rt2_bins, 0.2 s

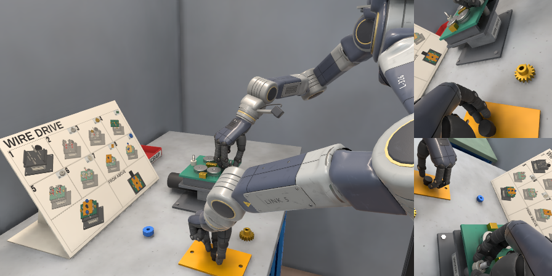R 429 -2 114, 0 0 -100, 64 77 0, 8, tips 16 34 124, 23 57 124, 6 57 124, -10 40 63, -21 39 57. L 382 256 25, 0 0 -100, -65 76 0, 29, tips 14 -25 125, 23 -68 125, 6 -69 125, -10 -42 59, -22 -41 54. Base. Camera 194 794 486, 34 -88 -33, -93 -36 0

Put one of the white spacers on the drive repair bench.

0 128 128 128 128 128 128 255 128 129 128 128 127 128 128 127 128 128 128 127 128 129 127 128 128 129 128 128 128 178 128 128 128 128 128 128 128 128 128 128 129 130 128 128 129 128 128 128
